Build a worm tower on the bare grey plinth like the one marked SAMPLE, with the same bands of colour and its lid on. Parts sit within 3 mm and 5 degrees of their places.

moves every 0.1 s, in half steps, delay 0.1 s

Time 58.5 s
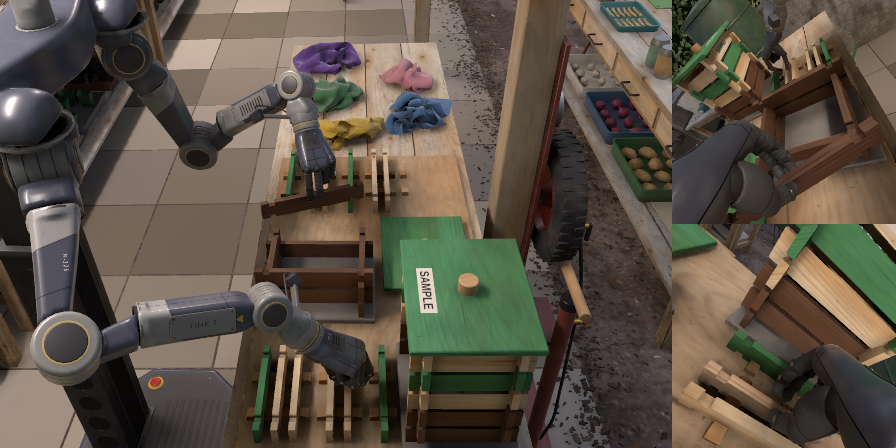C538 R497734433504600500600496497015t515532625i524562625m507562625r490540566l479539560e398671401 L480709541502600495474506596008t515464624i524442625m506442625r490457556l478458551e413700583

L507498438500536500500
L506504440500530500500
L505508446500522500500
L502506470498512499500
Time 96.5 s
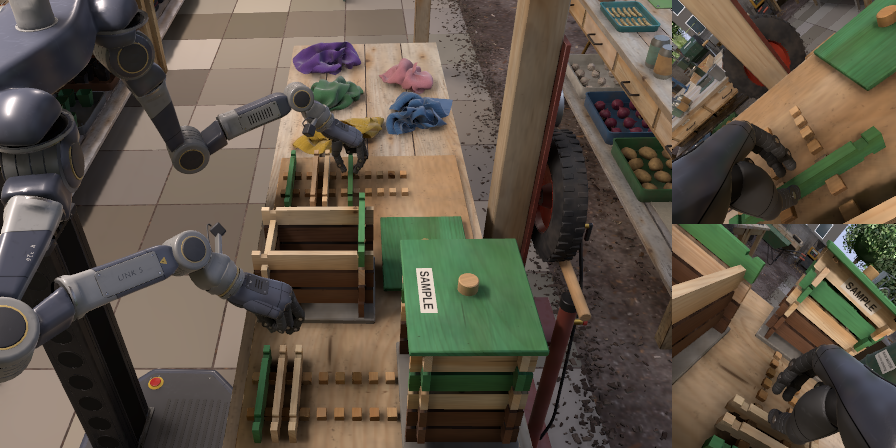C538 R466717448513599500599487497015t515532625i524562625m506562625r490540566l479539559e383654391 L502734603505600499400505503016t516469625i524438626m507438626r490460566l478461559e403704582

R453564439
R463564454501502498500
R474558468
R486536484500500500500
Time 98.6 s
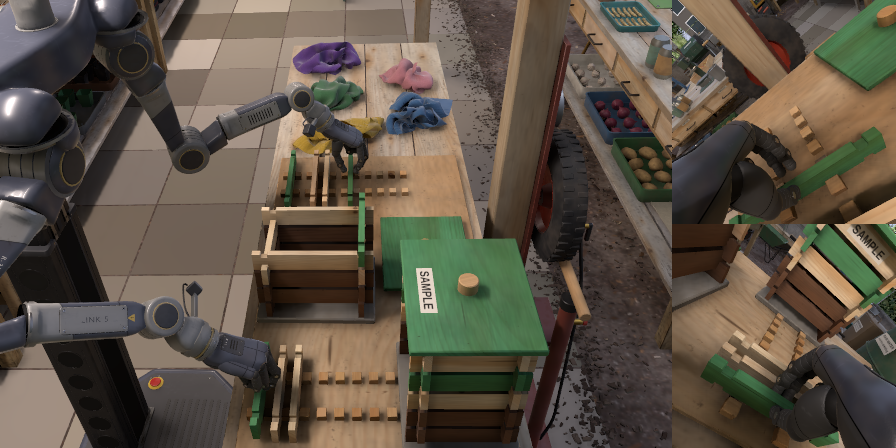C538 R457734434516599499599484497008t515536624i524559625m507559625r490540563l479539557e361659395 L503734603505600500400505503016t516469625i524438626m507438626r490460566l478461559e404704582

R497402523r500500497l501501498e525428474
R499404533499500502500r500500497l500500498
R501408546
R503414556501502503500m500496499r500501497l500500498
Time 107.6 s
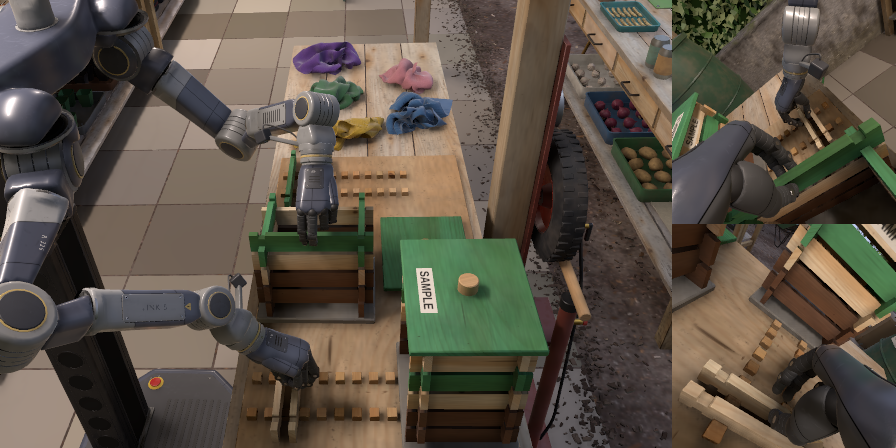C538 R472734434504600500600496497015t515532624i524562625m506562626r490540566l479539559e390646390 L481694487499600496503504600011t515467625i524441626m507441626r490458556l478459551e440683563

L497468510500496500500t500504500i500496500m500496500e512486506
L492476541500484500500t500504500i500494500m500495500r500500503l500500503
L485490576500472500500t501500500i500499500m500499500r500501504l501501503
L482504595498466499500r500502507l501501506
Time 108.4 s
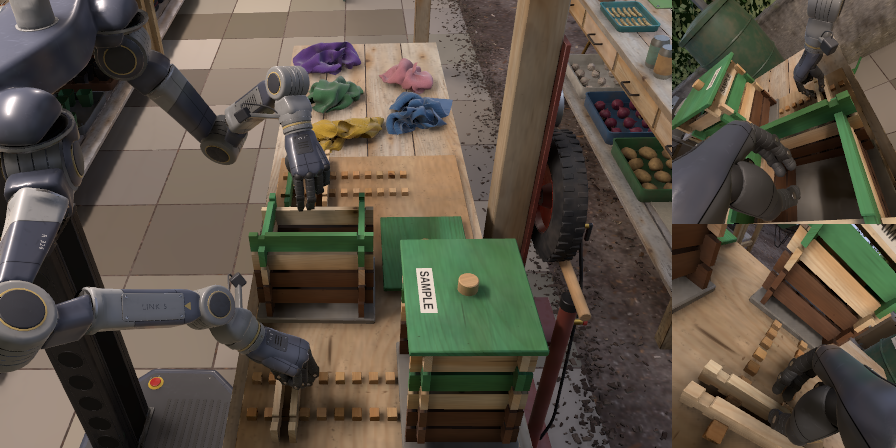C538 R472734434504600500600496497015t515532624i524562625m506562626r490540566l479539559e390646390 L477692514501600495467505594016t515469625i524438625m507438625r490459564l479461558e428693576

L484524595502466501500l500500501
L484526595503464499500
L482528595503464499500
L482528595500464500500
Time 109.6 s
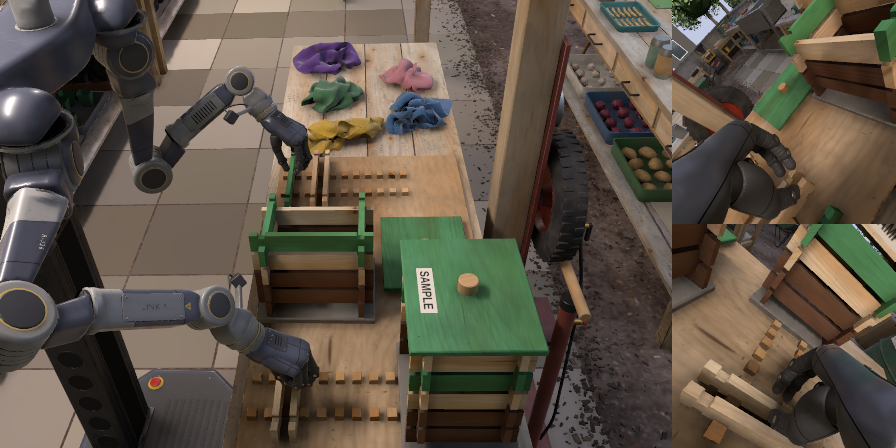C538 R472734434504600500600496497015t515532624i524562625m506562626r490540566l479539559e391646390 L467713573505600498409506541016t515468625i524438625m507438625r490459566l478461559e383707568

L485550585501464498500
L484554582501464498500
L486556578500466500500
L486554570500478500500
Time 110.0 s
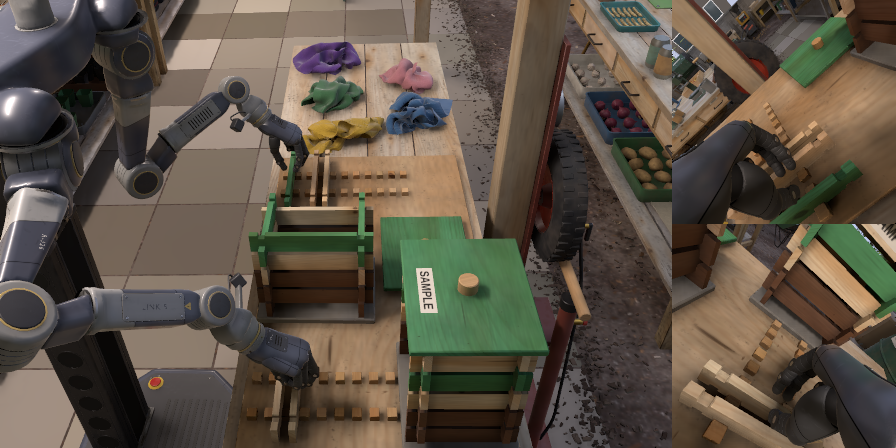C538 R472734434504600500600496497015t515532624i524562625m506562626r490540566l479539559e391646390 L464724592505600499401505514016t515468625i524438625m507438625r490459566l478461559e378707562

L488546557500488500500
L494528533
hold
L497500501
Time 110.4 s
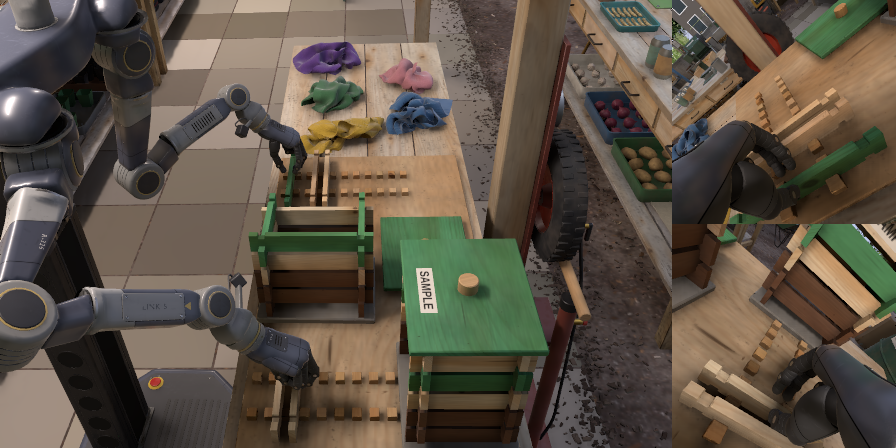C538 R472734434504600500600496497015t515532624i524562625m506562626r490540566l479539559e391646390 L462734604505600499400505503016t515468625i524438625m507438625r490459566l478461559e378707561

hold
hold
hold
L499512502
L499526502503502499500
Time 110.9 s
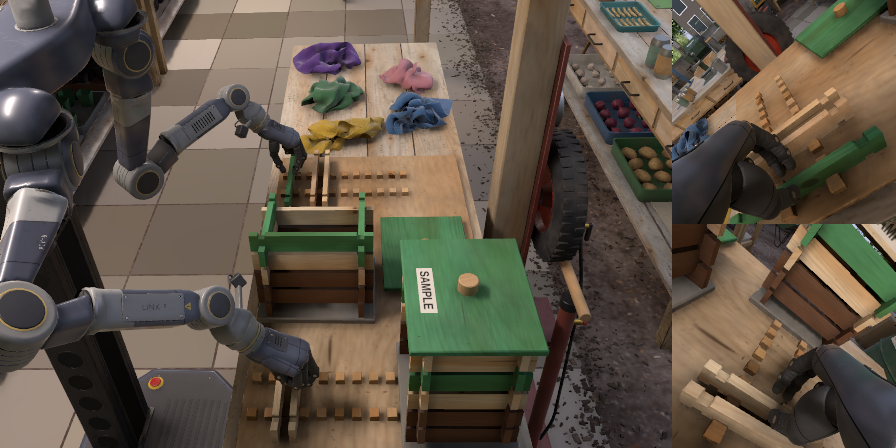C538 R472734434504600500600496497015t515532624i524562625m506562626r490540566l479539559e391646390 L462734604505600500400505503016t515468625i524438625m507438625r490459566l478461559e378707561

L499528502
L497520501500500500500t500494499i500503500m500503500
L498510499i500504500m500504500
L498504499t500494499i500504500m500504500
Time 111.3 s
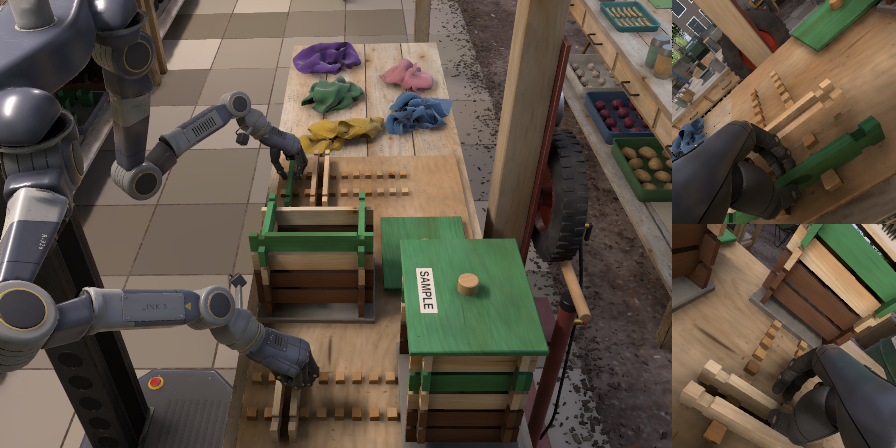C538 R472734434504600500600496497015t515532624i524562625m506562626r490540566l479539559e391646390 L462739604505600500400505504014t515467625i524439625m507439625r490459566l478461559e377706560

Lt500499500i499500500m499500500
L498496499t500495498i499502499m499501499r500500499l501500499
L500478496500506500500t501491497i499503498m500503498r500500497l501500497
L502458488500514500500t501492497
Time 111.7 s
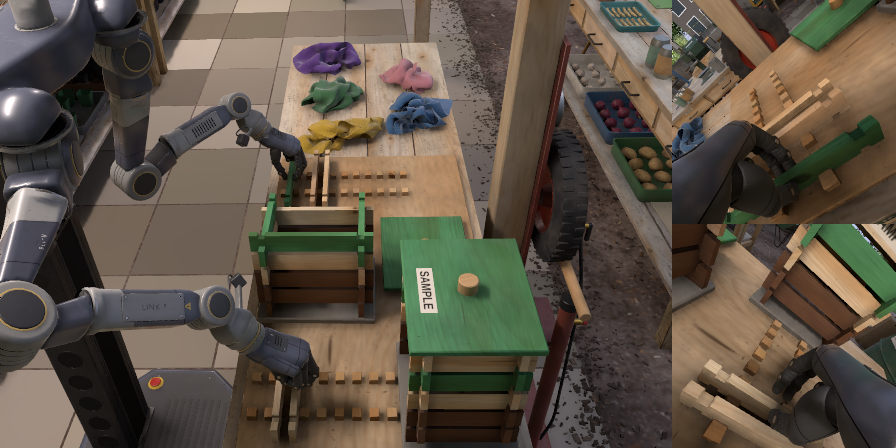C538 R472734434504600500600496497015t515532624i524562625m506562626r490540566l479539559e391646390 L462740604505600500400505504010t515465624i524440625m506440625r490459565l479461559e377706559

L505448473500522500500i499504499m500504499r500500497l501500497
L511446458500530500500t500493498r500500497
L512446450500536500500l500500498
L512450447500536500500r500500497l500500498
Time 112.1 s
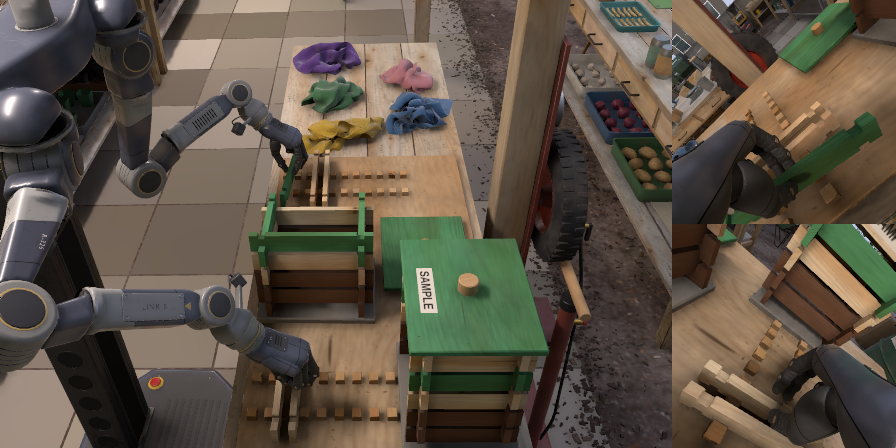C538 R472734434504600500600496497015t515532624i524562625m506562626r490540566l479539559e391646390 L464729598505600500402505520009t515464624i523440625m506440625r490460561l479461556e380707563

L512452447500534500500
L513452448500534500500r500499497l500499498
L513452446499536502500
L513456446499536502500
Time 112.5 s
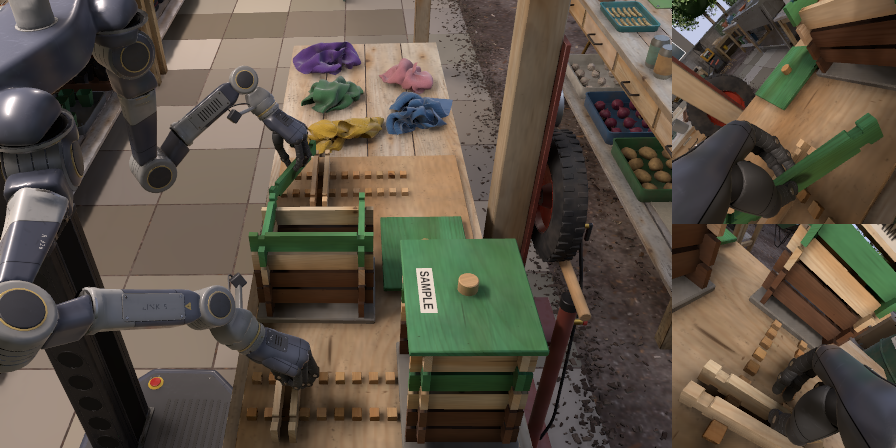C538 R472734434504600500600496497015t515532624i524562625m506562626r490540566l479539559e391646390 L467718586505600499411505545009t515464624i523440625m506441625r490459558l479460553e386707569

L513456446498534499500r499499499l500499499e540496539
L513456444498534499500e542492540
L513458444500534500500
L514458442499536502500r500499499l500499499
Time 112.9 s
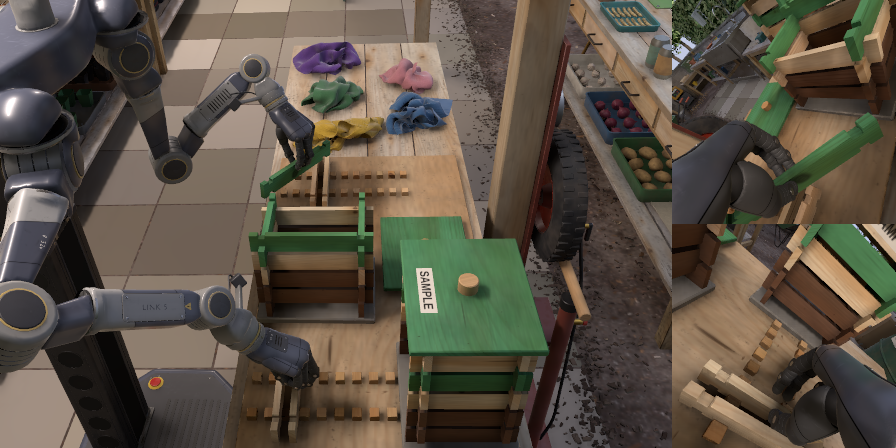C538 R472734434504600500600496497015t515532624i524562625m506562626r490540566l479539559e391646390 L470709573504600498427504568009t515464624i523440625m506441625r490458557l478459552e395706577

L513460441499536502500
L514460442500534500500
L514462442498534499500
L514464439498534499500
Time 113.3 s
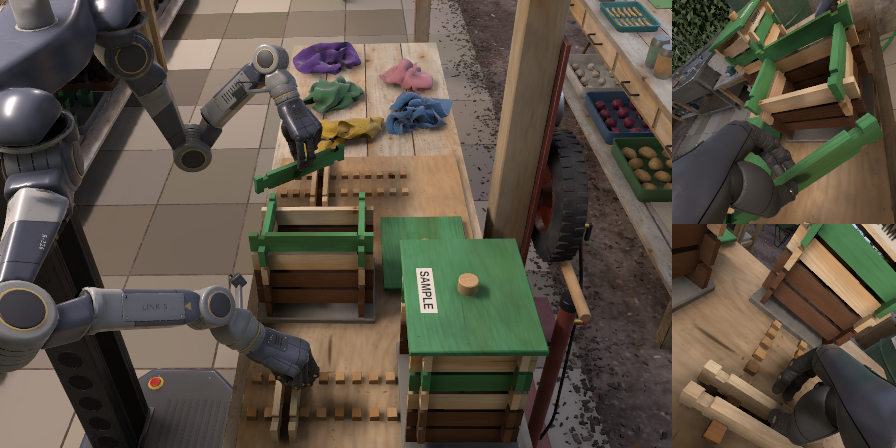C538 R473734434504600500600496497015t515532624i524562625m506562626r490540566l479539559e390646390 L474700560502600498448503585009t515464624i523440625m506441625r490457556l478458551e408702584

L514466438500534500500
L514466438500536500500e561466514
L514468438498536499500e560460522
L515472436498534499500e559456522
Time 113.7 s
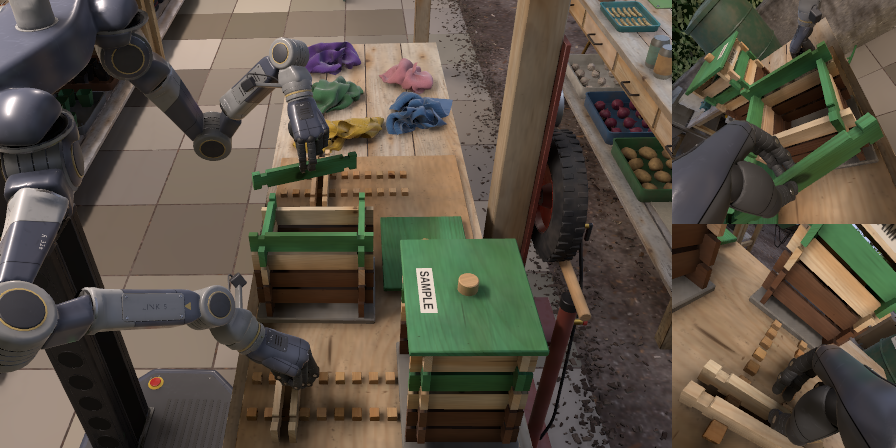C538 R472734434504600500600496497015t515532624i524562625m506562626r490540566l479539559e390646390 L477693547502600497469503595009t515464624i523440625m506441625r490457556l478458551e421695586

L515478436500534500500e558456505
L514482435500532500500
L515490433498524499500
L514498439498514499500
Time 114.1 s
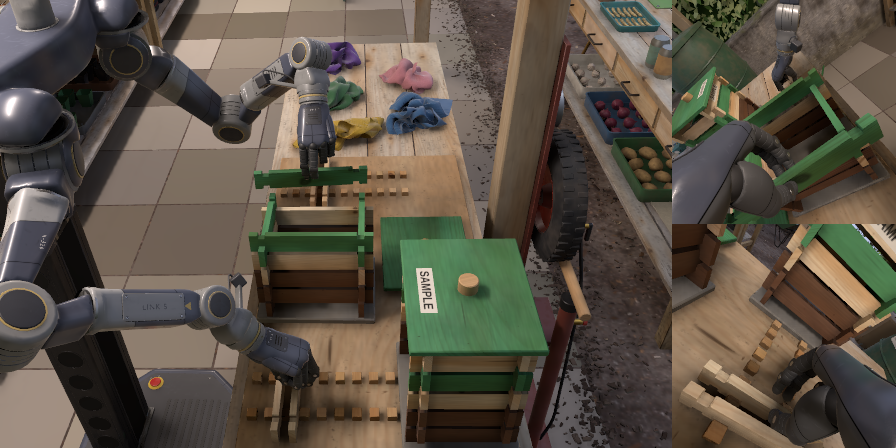C538 R473734434504600500600496497015t515532624i524562625m506562626r490540566l479539559e390646390 L481687531500600497499503600009t515464624i523440625m506441625r490457556l478458551e434686587

L507500465
hold
hold
hold
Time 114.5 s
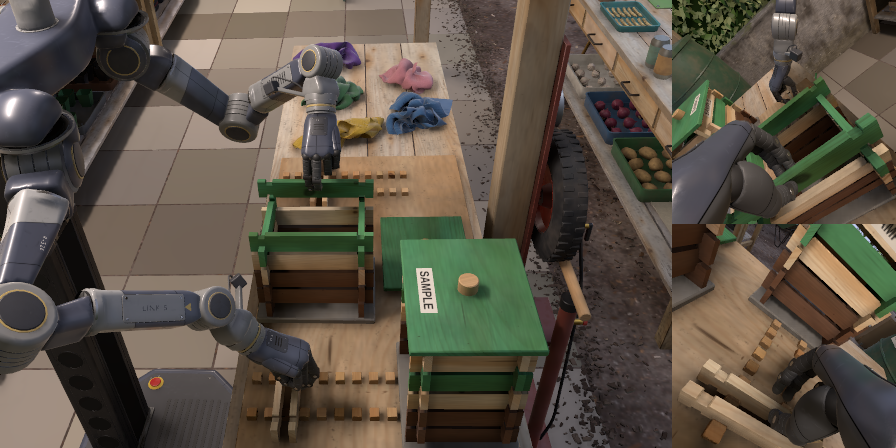C538 R473734433504600500600496497015t515532624i524562625m506562626r490540566l479539559e390646390 L483687522500600497506503600009t515464624i523440625m506441625r490457556l478458551e438683583

hold
hold
L498502504496500500500
L499508506492502498500
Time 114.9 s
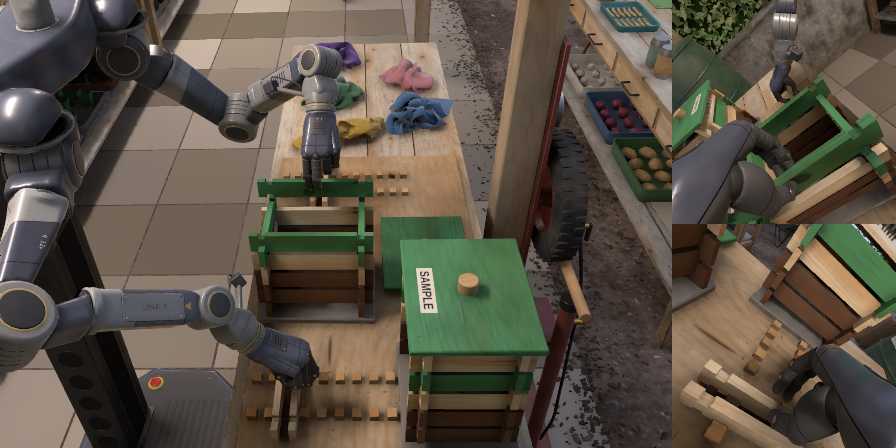C538 R472734434504600500600496497015t515532624i524562625m506562626r490540566l479539559e390646390 L483687522501600497505503600009t515464624i523440625m506441625r490457556l478458551e438683583

L497514505
L497518505
L498518504
L497518501t500494498m500504498
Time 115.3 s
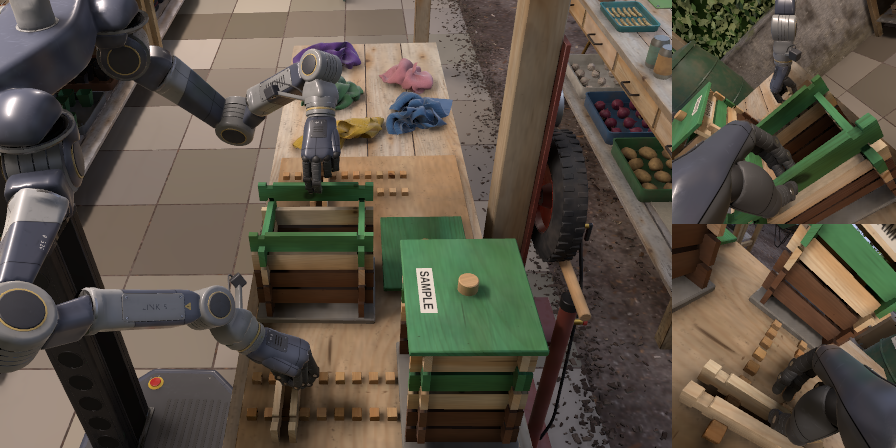C538 R472734434504600500600496497015t515532624i524562625m506562626r490540566l479539559e390646390 L483690523501600493506507600009t515464624i523440625m506441625r490457556l478458551e435686584

L497516501
L498512504
L498504504500502500500
hold
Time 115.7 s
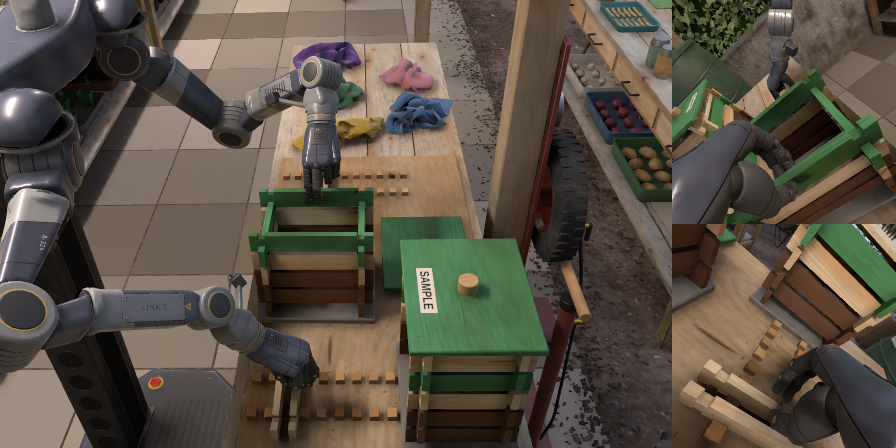C538 R472734434504600500600496497015t515532624i524562625m506562626r490540566l479539559e390646390 L483694523501600493506507600009t515464624i523441625m506441625r490457556l478458551e434687584

hold
R499514502 Lt500495499i500502500m500503499
R499526502499500502500 Lt500498500i500501500m500501500
R499526502 Lt500501500i500499500m500499500
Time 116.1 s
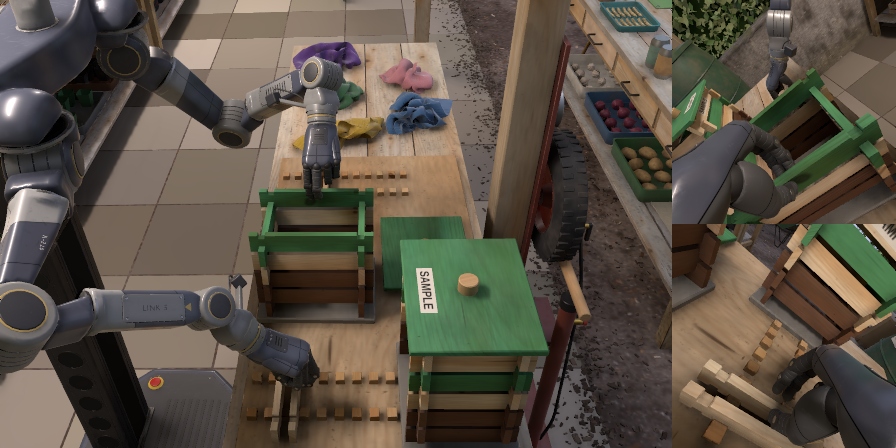C538 R473735434504600500600496497015t515532624i524562625m506562626r490540566l479539559e390647390 L483694523501600493507507600009t515464624i523441625m507441625r490457556l478458551e434687584

R499520502t500504500i500496500m500495500 L497496501t500502500i500498500m500498500
R499510502t500505500m500494500 L497482501t500503500i500497500m500497500
R498502504i500495500m500494499 L496468507500496500500t500503500i500496500m500496500
Rt500501500i500499500m500498499 L499476529500482500500t500503500i500498500r500501501l500501501
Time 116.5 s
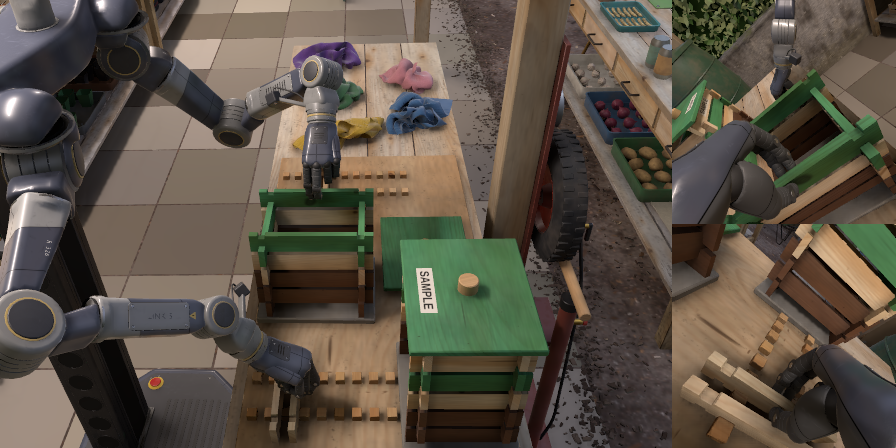C538 R473740434503600500600497497010t515534624i524559625m506559626r490540566l479539559e391651391 L483692523501600493507507600013t515467624i523438625m507439625r490457556l478458551e435687584

R496494503t501505498i499498499m500497498r500500499l500500499 L500492552500470500500t501500500i500502500m500501500r500503503l500500503
R495472504t501509497i499497499m500496498r500500497l501500497e507474495 L498510564500466500500t500499500i500502500r500502506l500501504
R498444504i499497499e511452492 L497524566500464500500t500499500l501503504
R502420505i499496499m500495498r500500497l501501497e512432490 L500530565499464502500r500500503l501502505
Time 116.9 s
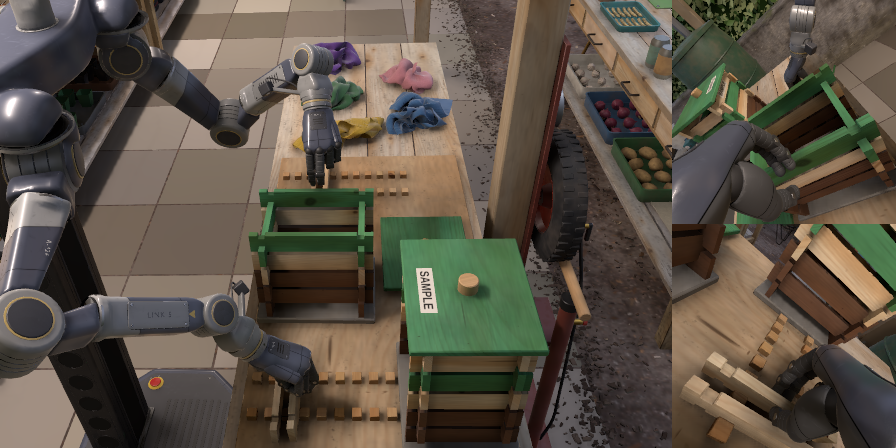C538 R473738434503600500600497497009t515535624i524559625m506558626r490540564l479539558e391649390 L484690532502600494488506599016t515468624i523438625m507438625r490460559l478459554e430690587

R503404508r500500497e514416494 L501532564499464502500r500500502
R506396514r500500497l500500498e519406499 L500536561502464501500r500500502e468512501
R509396523r500500497l500500498e522406505 L498536560502464501500r500500502l500500502e452528502
R511400531500502500500e527410514 L500536561500464500500r500500502
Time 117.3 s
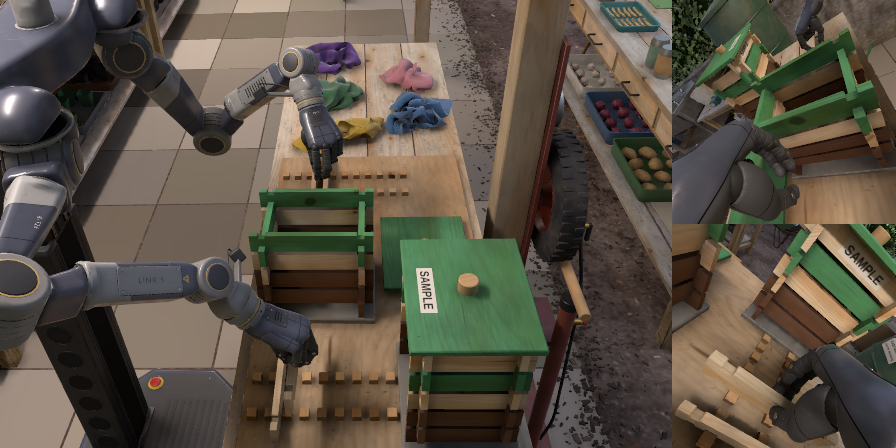C538 R474717435503600499600497497008t515535624i523559626m507558625r490540561l479540555e393631389 L484698546502600494460506592015t515468624i523438625m507438625r490460563l478461558e418696589

R516402538r500501497l500501498e528420519 L500536561500464500500r500500502
R521408547e525460513 L500538561502464501500
R523414555e529504509 L498538560502464501500l501500500
R528424564r499501499l500501499e545528508 L499536558502464501500
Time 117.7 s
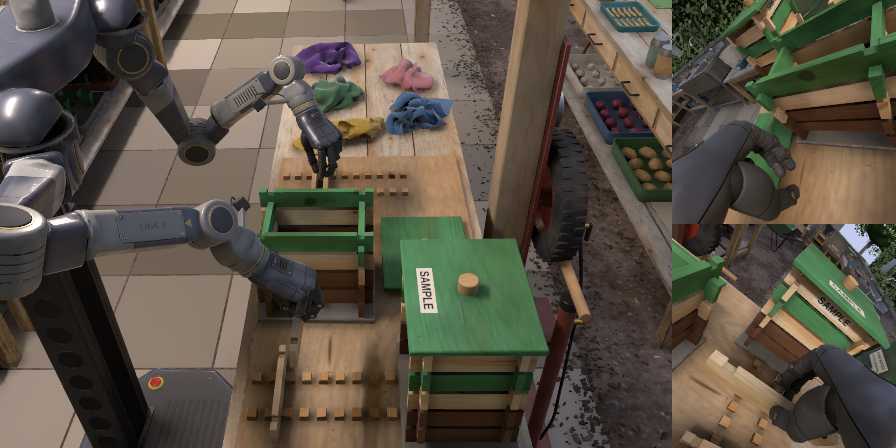C538 R478696444503600499600497496008t515535624i523559626m507558625r490541557l479541552e398616392 L485706559503600495436506577015t515468624i523438625m507438625r490460566l478461560e407701587

R533434571e565520518 L502536557500464500500
R538444578502502501500e583516532 L501538559501464498500
R541454587r500502499e591510543 L500540561502464501500
R541464591e594498558 L500536561502464501500
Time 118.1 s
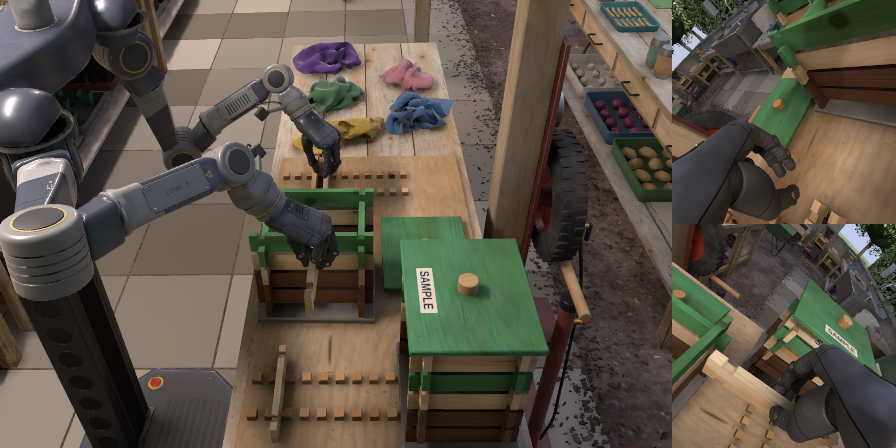C538 R485681459503600500600497496008t515535624i523559626m507558625r490541557l478542552e412620396 L485715572504600497417505556015t515468624i523438625m507438625r490460566l479461560e398705582

R542474592e589488567 L501536559502464501500
R541486594e584492573 L499536558500464500500
R543494595500500500500e581500583 L499536558500464500500
R544504593e573506585 L499536558502464501500
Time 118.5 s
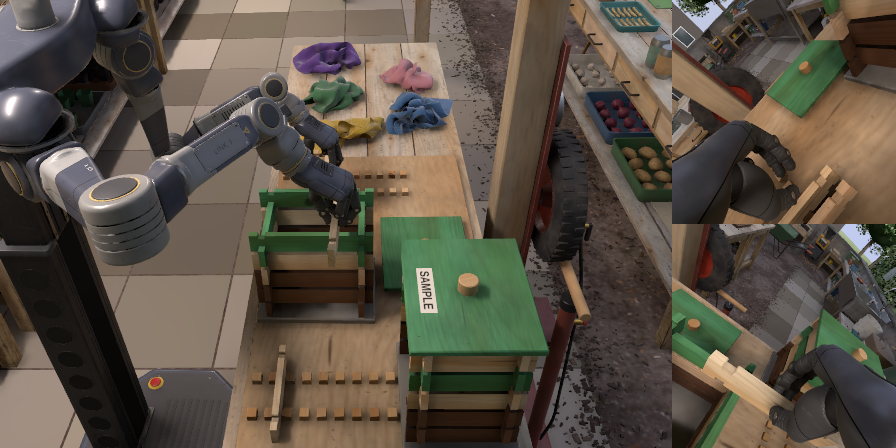C538 R495676480502600500600498495008t515535624i523559626m507558625r490543556l478542551e431618410 L486723586504600498405504531015t515468624i523438625m507438625r490460566l479461560e393706578

R541514589e562510584 L500536561502466501500
R534522578 L501534559500474500500
R527526561 L499528554501484498500
R513516532 L499514533503492499500
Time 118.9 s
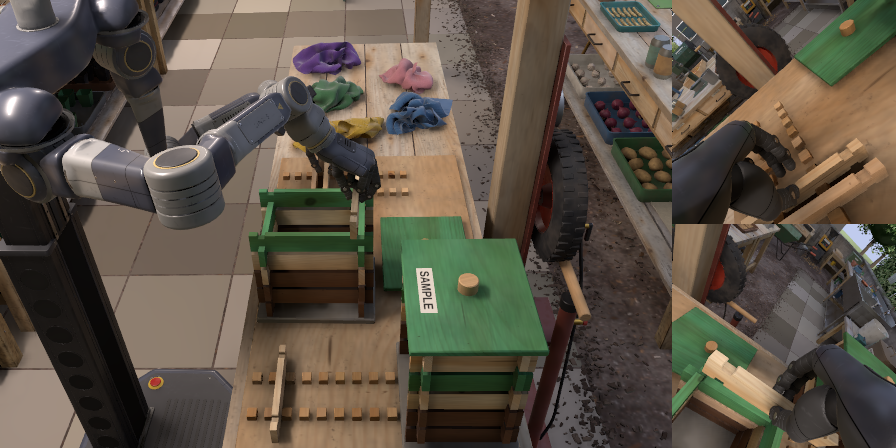C538 R504678499501600500600499495008t515535624i523559626m507558625r490543556l478542551e445621428 L486732599503600499400503507015t515468624i523438625m507438625r490460566l479461560e391707577

R501504507 L498504508
hold
hold
hold
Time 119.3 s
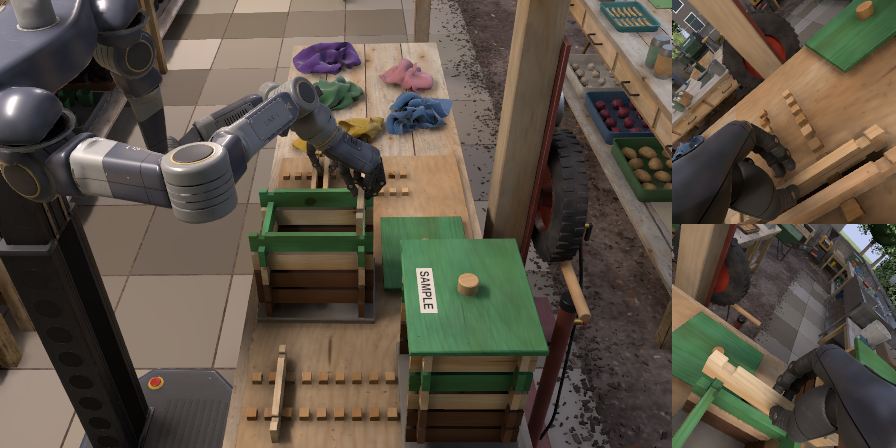C538 R506681504502600500600498495008t515535624i523559626m507558625r490543556l478542551e448623432 L486734604504600500400504503015t515468624i523438625m507438625r490460566l479461560e391707577

L498498499
L498498499
L499498497
R498498499500502500500
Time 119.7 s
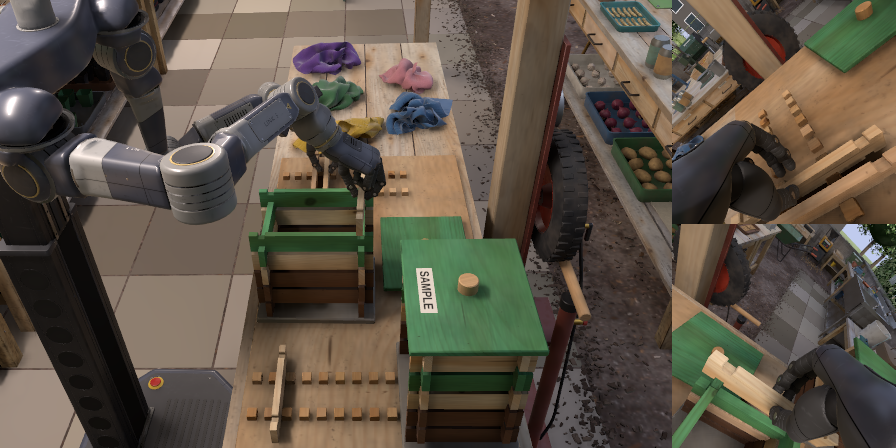C538 R506681504502600500600498495008t515535624i523559626m507558625r490543556l478542551e448623432 L486734604504600500400504503015t515468624i523438625m507438625r490460566l479461560e391707577

hold
hold
R495504497501496498500
R496510495503492499500
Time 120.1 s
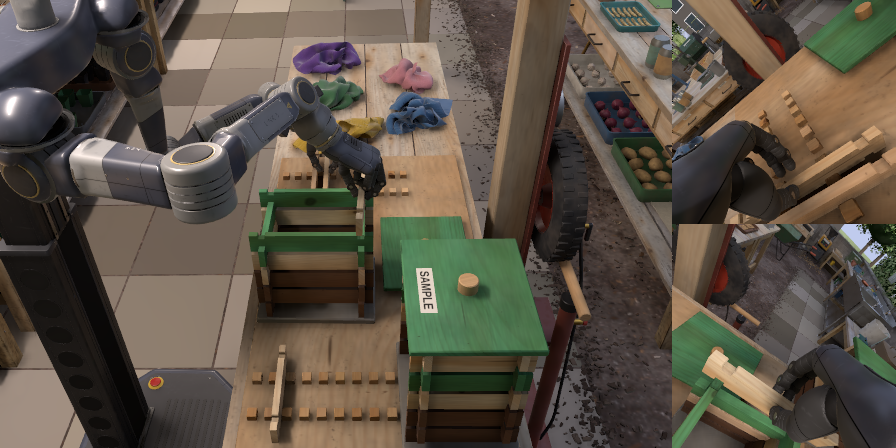C538 R507681504502600500600498494008t515535624i523559626m507558625r490543556l478542551e448623432 L486734603504600500400504503015t515468624i523438625m507438625r490460566l479461560e391707577

R496516495503494499500
R497518496
R498520499t499508498i500496499m499496499
R498518499
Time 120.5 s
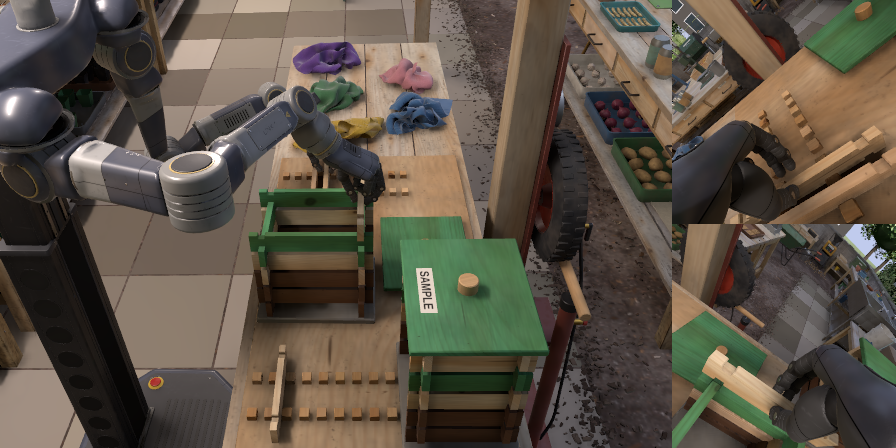C538 R506684503503600501600498498008t515535624i523559626m507558625r490543556l478542551e447625430 L486734603504600500400504503015t515468624i523438625m507438625r490460566l479461560e391707577

R496514498
R496510498e500500500
hold
R496500498
